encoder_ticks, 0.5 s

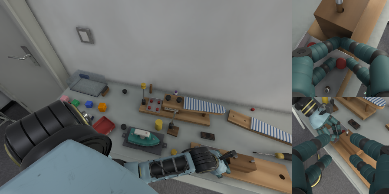R joints 4 79 -12 106 133 -63 11, 432 -252 1054, 15 84 -53, 98 -17 0, 26, tips 19 -21 131, 19 21 131, -19 22 131, -19 -22 131. L joints -2 -6 -39 99 -8 -59 94, 442 -85 856, 55 -38 -74, -57 -82 0, 0, tips 18 6 129, 19 -6 130, -19 -13 131, -19 16 131. Torso joints 774. Base. Head 43 49. Camera 109 51 1472, 48 45 -75, 68 -73 0
2089,2942,1909,3255,3563,1327,2176,26,19,-21,131,19,21,131,-19,22,131,-19,-22,131,2025,1982,1603,3172,1955,1380,3112,0,18,6,129,19,-6,130,-19,-13,131,-19,16,131,774,0,0,2048,2537,2603

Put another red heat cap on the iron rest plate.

2087,2943,1910,3255,3565,1327,2175,27,19,-21,131,19,21,131,-19,22,131,-19,-22,130,2024,1979,1602,3189,1953,1360,3109,25,18,21,131,19,-22,131,-19,-20,131,-19,20,131,774,0,0,2048,2536,2603
